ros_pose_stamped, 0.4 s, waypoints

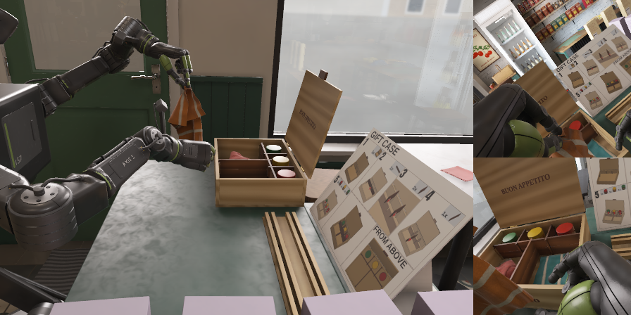R 551 42 961, 6 83 -55, 100 -8 -1, 21, tips 15 22 124, 15 72 125, 6 43 74, -10 40 66, -21 39 59. L 507 124 1148, 38 -19 -90, -88 23 -42, 0, tips 13 -42 124, 18 -55 127, 6 -45 63, -10 -43 56, -22 -42 51. Base. Camera 573 -899 1347, 8 92 -38, 100 -7 4
right_pose: {position: {x: 0.5506, y: 0.0419, z: 0.9609}, orientation: {x: -0.647, y: -0.596, z: -0.346, w: 0.324}}
right_gripper: {position: 0.0211}
right_thumb: {thumb_x: 0.0148, thumb_y: 0.0216, thumb_z: 0.1243}
right_index: {index_x: 0.0154, index_y: 0.0723, index_z: 0.1250}
right_middle: {middle_x: 0.0063, middle_y: 0.0432, middle_z: 0.0744}
right_ring: {ring_x: -0.0096, ring_y: 0.0400, ring_z: 0.0664}
right_little: {little_x: -0.0208, little_y: 0.0390, little_z: 0.0595}
left_pose: {position: {x: 0.5069, y: 0.1245, z: 1.1480}, orientation: {x: -0.589, y: 0.778, z: -0.197, w: 0.096}}
left_gripper: {position: 0.0000}
left_thumb: {thumb_x: 0.0132, thumb_y: -0.0421, thumb_z: 0.1242}
left_index: {index_x: 0.0183, index_y: -0.0554, index_z: 0.1268}
left_middle: {middle_x: 0.0064, middle_y: -0.0447, middle_z: 0.0627}
left_ring: {ring_x: -0.0100, ring_y: -0.0429, ring_z: 0.0559}
left_little: {little_x: -0.0218, little_y: -0.0416, little_z: 0.0511}
base: {forward: 0.0000, left: 0.0000, turn_left: 0.000}

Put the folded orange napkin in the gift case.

right_pose: {position: {x: 0.5504, y: 0.0686, z: 0.9619}, orientation: {x: -0.660, y: -0.574, z: -0.364, w: 0.320}}
right_gripper: {position: 0.0214}
right_thumb: {thumb_x: 0.0149, thumb_y: 0.0214, thumb_z: 0.1248}
right_index: {index_x: 0.0153, index_y: 0.0728, index_z: 0.1253}
right_middle: {middle_x: 0.0059, middle_y: 0.0433, middle_z: 0.0743}
right_ring: {ring_x: -0.0096, ring_y: 0.0401, ring_z: 0.0666}
right_little: {little_x: -0.0213, little_y: 0.0389, little_z: 0.0595}
left_pose: {position: {x: 0.5068, y: 0.1247, z: 1.1481}, orientation: {x: -0.589, y: 0.778, z: -0.196, w: 0.096}}
left_thumb: {thumb_x: 0.0166, thumb_y: -0.0599, thumb_z: 0.1170}
left_index: {index_x: 0.0198, index_y: -0.0321, index_z: 0.1168}
left_middle: {middle_x: 0.0064, middle_y: -0.0439, middle_z: 0.0633}
left_ring: {ring_x: -0.0100, ring_y: -0.0425, ring_z: 0.0559}
left_little: {little_x: -0.0214, little_y: -0.0415, little_z: 0.0513}
base: {forward: 0.0002, left: 0.0000, turn_left: 0.000}
